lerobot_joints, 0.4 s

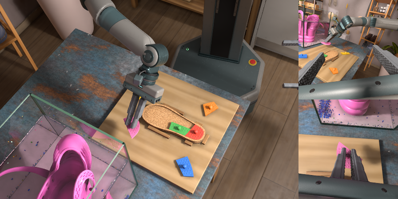R joints 83 29 -93 92 -135 79 87, 793 -181 103, 59 -19 -78, -30 -95 1, 13. L joints 15 58 -6 108 -42 62 -44, 531 269 260, 20 -98 -7, -90 -21 38, 128. Torso joints 644. Camera 1275 127 1124, -49 -23 -84, -32 95 -7
{"right_j1.pos": 83.0, "right_j2.pos": 28.8, "right_j3.pos": -93.3, "right_j4.pos": 91.6, "right_j5.pos": -135.1, "right_j6.pos": 79.3, "right_j7.pos": 86.6, "right_grip.pos": 10, "left_j1.pos": 15.1, "left_j2.pos": 58.3, "left_j3.pos": -6.2, "left_j4.pos": 108.3, "left_j5.pos": -42.2, "left_j6.pos": 61.8, "left_j7.pos": -44.4, "left_grip.pos": 100, "t1.pos": 644.0}

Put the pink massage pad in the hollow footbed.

{"right_j1.pos": 84.1, "right_j2.pos": 40.0, "right_j3.pos": -95.1, "right_j4.pos": 99.5, "right_j5.pos": -125.1, "right_j6.pos": 54.7, "right_j7.pos": 51.2, "right_grip.pos": 0, "left_j1.pos": 15.0, "left_j2.pos": 58.3, "left_j3.pos": -6.2, "left_j4.pos": 108.2, "left_j5.pos": -42.2, "left_j6.pos": 61.9, "left_j7.pos": -44.5, "left_grip.pos": 100, "t1.pos": 644.0}
